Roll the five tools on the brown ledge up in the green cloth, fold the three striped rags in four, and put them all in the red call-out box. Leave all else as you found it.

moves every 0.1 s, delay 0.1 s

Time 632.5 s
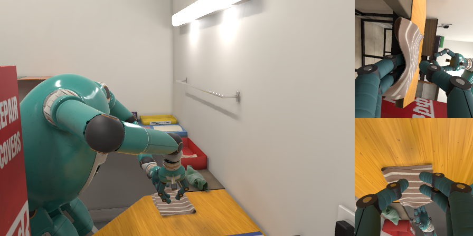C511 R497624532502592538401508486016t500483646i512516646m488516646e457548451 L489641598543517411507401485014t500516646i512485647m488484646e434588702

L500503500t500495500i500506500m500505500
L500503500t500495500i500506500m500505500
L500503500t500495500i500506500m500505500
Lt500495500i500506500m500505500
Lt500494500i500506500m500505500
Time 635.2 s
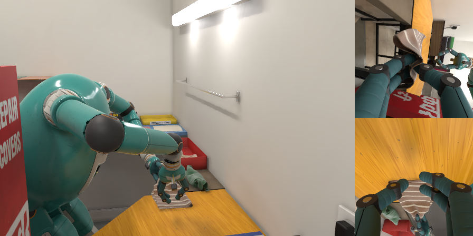C511 R497624532502592538401508486016t500483646i512516646m488516646e457548451 L486636611542530414509405471000t500506647i512495648m488495647e430575710

L497492514505500501500
L497493514504500501500
L497494513504500500500
L497494511504500500500
L498495509503500501500
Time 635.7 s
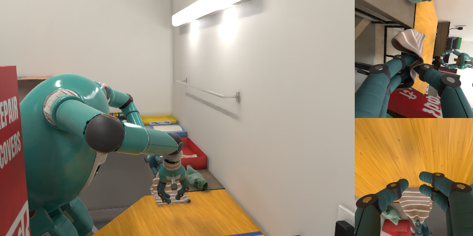C511 R497624532502592538401508486016t500483646i512516646m488516646e457548451 L484633618542538417511408463000t500506647i512495648m488495647e428564714

L499496506
L500498503
L500500501
hold
L500500501501500500500
L500500500
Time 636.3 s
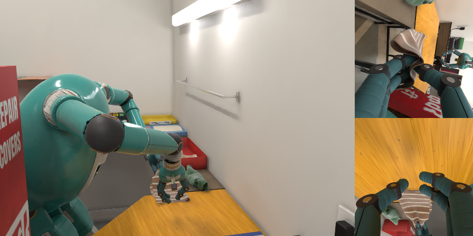C511 R497624532502592538401508486016t500483646i512516646m488516646e457548451 L484632621542539418511408462000t500506647i512495648m488495647e428560715

hold
hold
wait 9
R500499497 L501497497501500500500
R500497492 L502493494502500500500
R500495488501500500500 L503489490504500501500
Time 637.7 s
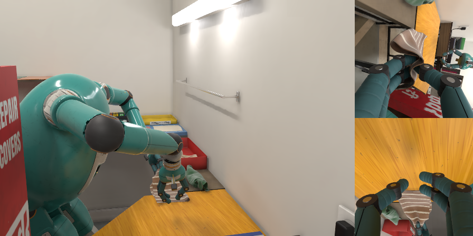C511 R497624532502593538401508486016t500483646i512516646m488516646e457548451 L484631620542541419511409460000t500506647i512495648m488495647e428560715

R500495486 L503486487505500501500
R500494483 L503484485506500501500
R501494483501500500500 L503484485506500502500
R501494484 L503487486506500502500e503509497
R500495485501500501500 L504491486507501501500e507511496
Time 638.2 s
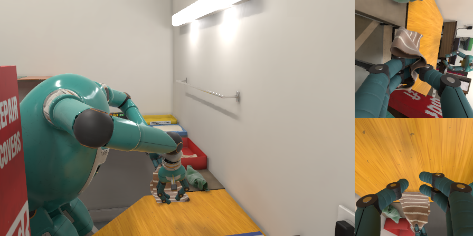C511 R497621524502592539401508486016t500483646i512516646m488516646e451544447 L486624614541549423513413452000t500506647i512495648m488495647e425563715

R500496487 L504494486507501501500e508515494
R500496489501500500500 L502497487507500502500e509517493
R500496490 L503498487507500501500e511516492
R500496491 L503499488507500501500
R501496491 L503498488507500501500
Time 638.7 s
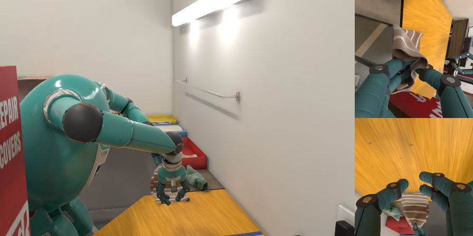C511 R497619517502591541401508487016t500483646i512516646m488516646e446540445 L487621607539560430515421441000t500506647i512495648m488495647e430571712

R500498491 L502499488508500502500
R500497491 L502499488508500501500
R500497492501500500500 L502499489507500501500
R500498493 L502499490507500502500
R500498494 L502499490507501502500
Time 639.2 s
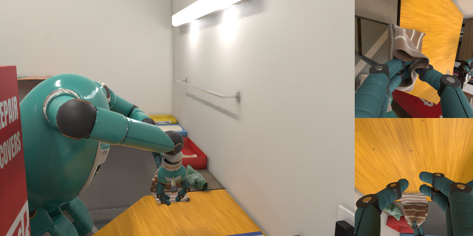C511 R497617512502591541401508487016t500483646i512516646m488516646e443538443 L489621600538569439517430431000t500506647i512495648m488495647e439579705

R500498494 L502500490507501501500
R500498494 L502500492508500501500
R500498494 L501499493508500501500
R500498494501500500500 L501499493507500501500
R500498495 L501500494507500502500
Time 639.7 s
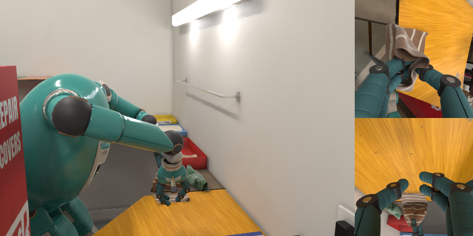C511 R497616509502591541401508487016t500483646i512516646m488516646e441536443 L490621596536578449518441422000t500506647i512495648m488495647e449583697

R500499497 L501500495507500502500
L500499497
R500500499 L500499499502500500500
L500500500
hold
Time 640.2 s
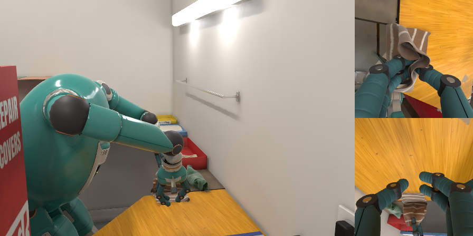C511 R497615508502591542401508487016t500483646i512516646m488516646e440535442 L490621594535583457519449416000t500506647i512495648m488495647e456584692

hold
R500499499 L500500498502500500500
R500499497 L500500496506500501500
R501499496 L501501495507500501500
R501499497 L501501496507500501500
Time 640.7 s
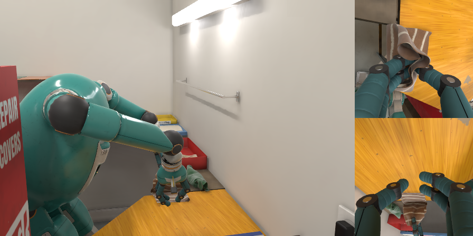C511 R497615507502591542401508487016t500483646i512516646m488516646e439535442 L490621593534585460520452414000t500506647i512495648m488495647e459584689

R500498497 L501501496508500502500
R499498497 L501501496508501501500
R500499497 L500502496507501501500
R500499497 L500502496507500501500
R500499497 L500502496507500502500
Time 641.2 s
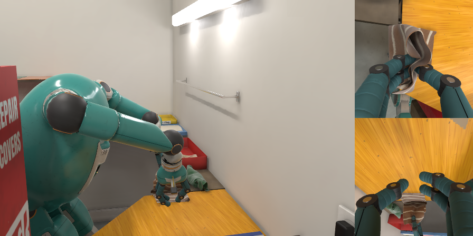C511 R497614505502591542401508487016t500483646i512516646m488516646e438534442 L491622591532590472520465409000t500506647i512495648m488495647e466584681

R500499497 L500502496508500502500
R500499497 L501503496508500501500
R500499497 L501503496507500501500
R500500497 L500503497507500501500
R500499498 L500503497507500501500
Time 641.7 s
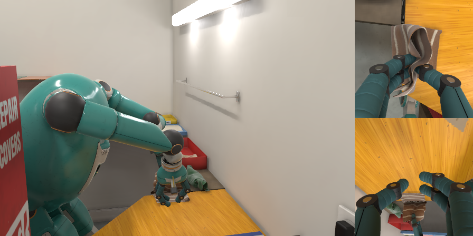C511 R497614504502591542401508487016t500483646i512516646m488516646e437534442 L491623590530594484521477405000t500506647i512495648m488495647e473584671

R500499498501500500500 L500504497507500501500e512494485
R500499498 L500504498508500501500e513490486
R500500498 L500504497508500501500e512490485
L500503497507500501500e511491485
R500500499 L499504498507500501500e510492486
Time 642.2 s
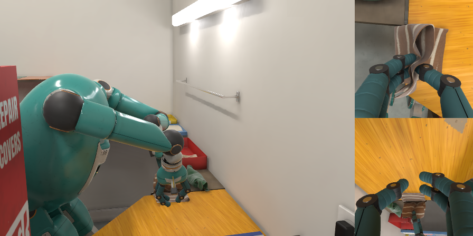C511 R497613503502590543401508487016t500483646i512516646m488516646e437533442 L491625588528596498522492403000t500506647i512495648m488495647e479580663

R500499499 L500505499507500502500e509491486
R500499499 L500505498507500502500e508491486
L500505498507500501500e508492485
R500500499 L500504499507500501500e507492486
L499504499506500501500e506492488
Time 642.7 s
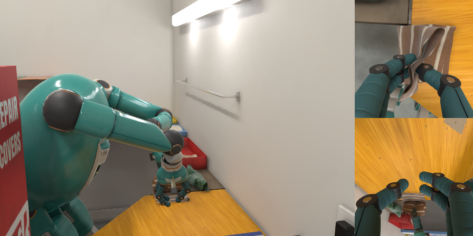C511 R497613502502590543401508487016t500483646i512516646m488516646e436533442 L491628588526596511522505403000t500506647i512495648m488495647e484576655

L500503499504500501500e505491491
L500503500503500501500e504493493
Le503496496
hold
L500500500
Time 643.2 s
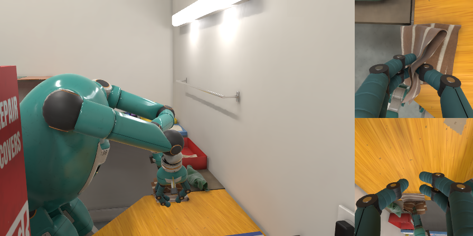C511 R497613502501590543401508487016t500483646i512516646m488516646e436533442 L490630588524595518522513403000t500506647i512495648m488495647e486572651

hold
hold
hold
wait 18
L500500497502501500500e502495493
L501501495504501500500e505492486
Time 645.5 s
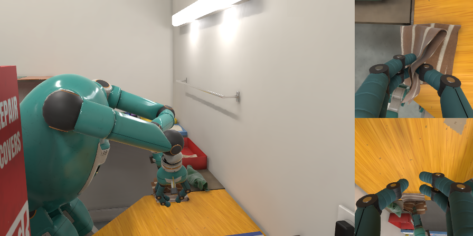C511 R497613502502590543401508487016t500483646i512516646m488516646e436533442 L490630587524595518521513403000t500506647i512495648m488495647e486572651

L502502492507500501500e506491479
L502503490508500501500e506492473
L503503489510500501500e506488469
L503506489511500502500e505486465
L503506488511500501500e503485464
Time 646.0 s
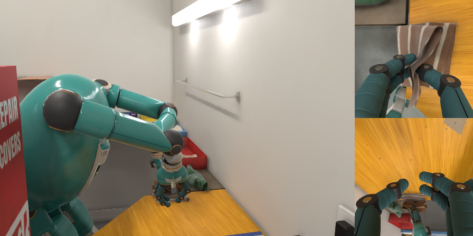C511 R497613502501590543401508487016t500483646i512516646m488516646e436533442 L492631583522592532521528406000t500506647i512496648m488495647e489567638

L503507488511500501500e500487464
L502508488510500502500e498489464
L502509489510500502500e496492465
L502509490510500502500e493496467
L502508491509500501500e492499471
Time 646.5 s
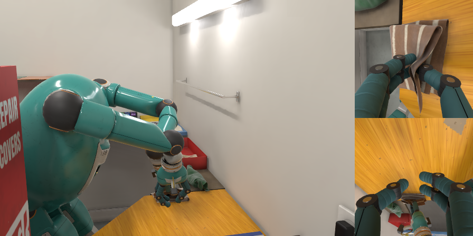C511 R497613502501590543401508487016t500483646i512516646m488516646e436533442 L493636577519584550519547414000t500506647i512496648m488495647e489561619

L502506493506501501500e493499478
L501504495504501501500e495499484
L501501497502500500500e497498491
hold
hold
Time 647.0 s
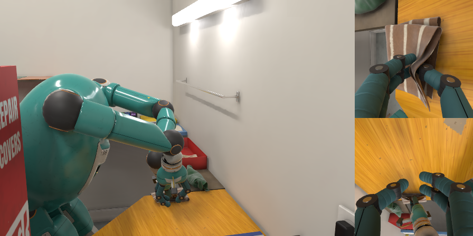C511 R497613502502590543401508487016t500483646i512516646m488516646e436533442 L493638574518579558518555419000t500506647i512496648m488495647e486560608

L500500501
Lt500480489i500517491
Lt500488493i500510494m500508496
L500499500t500502497i500497497m500496498e500494496
Lt500512499i500488499m500488500e500491495
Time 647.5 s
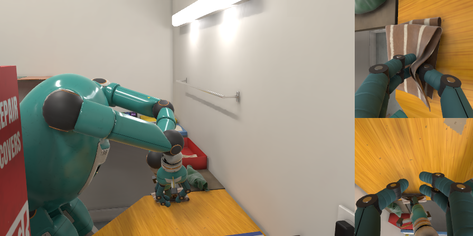C511 R497613502502590543401508487016t500483646i512516646m488516646e436533442 L493638574518580558518555419000t500506646i512495648m488495647e486560608

L500498499t500513500i500486500m500487501
Lt500511501
L501498500t500504500i500495500
Lm500499500
L500499501
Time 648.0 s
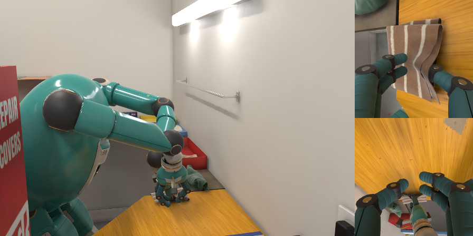C511 R497613502502590543401508487016t500483646i512516646m488516646e436533442 L494637574518580558518555419020t500519645i512482647m488482647e486557607

hold
L500499500
hold
hold
L500500497
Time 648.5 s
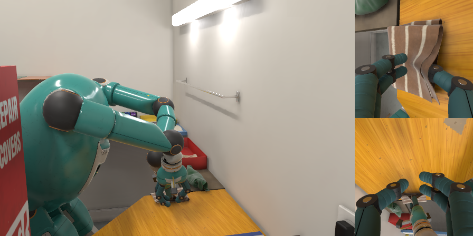C511 R497613502502590543401508487016t500483646i512516646m488516646e436533442 L494637574518580558518555419020t500519645i512482647m488482647e486557607

L501500494
L501499491501500500500
L501498490
L501497489
L502495490499499500500
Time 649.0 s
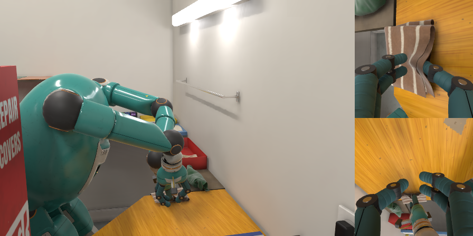C511 R497613502502590543401508487016t500483646i512516646m488516646e436533442 L494636570518579559518556419020t500519645i512482647m488482647e484558603

L502492491497500500500
L502489492496500499500
L501488494496500499500
L501489496495500499500
L500491499495500499500
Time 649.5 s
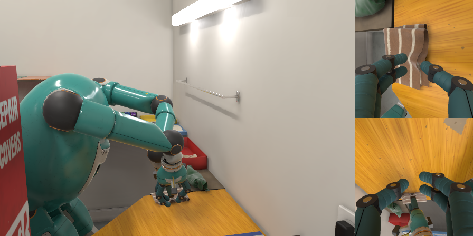C511 R497613502502590543401508487016t500483646i512516646m488516646e436533442 L495631566519582554519551416020t500519645i512482647m488482647e484554602

L500492501496500500500
L500492500496500500500
L500492500495500499500
L500493501495500499500
L500494503496500500500
